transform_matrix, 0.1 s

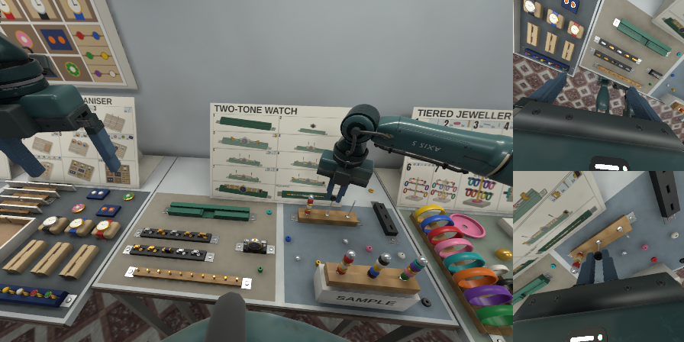R 450 -255 104, 0 -1 -100, -54 -84 0, 14. L 403 259 289, 1 0 -100, 0 -100 0, 110. Base. Camera 114 -10 493, 76 -9 -64, -11 -99 0
right matrix: 0.840 -0.543 0.005 0.450 -0.543 -0.840 -0.005 -0.255 0.007 0.002 -1.000 0.104; gripper: 0.014
left matrix: 1.000 0.001 0.007 0.403 0.001 -1.000 0.004 0.259 0.007 -0.004 -1.000 0.289; gripper: 0.110
base: 0.000 0.000 0.000

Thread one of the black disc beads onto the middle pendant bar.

right matrix: 0.840 -0.543 0.006 0.450 -0.543 -0.840 -0.005 -0.254 0.008 0.001 -1.000 0.087; gripper: 0.011
